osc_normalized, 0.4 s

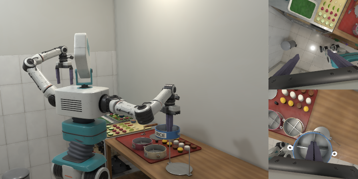R 193 -534 1043, 0 1 -100, -36 -93 -1, 2. L 299 395 1285, 0 0 -100, 0 -100 0, 128. Base. Camera -1226 -1109 1568, 86 49 -17, 49 -87 -3

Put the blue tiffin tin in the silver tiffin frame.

[-0.176, -0.300, -0.130, -0.003, 0.003, -0.210, 0.99, 0.000, 0.000, 0.000, 0.000, 0.000, 0.000, -1.00, 0.000, 0.000, 0.000]
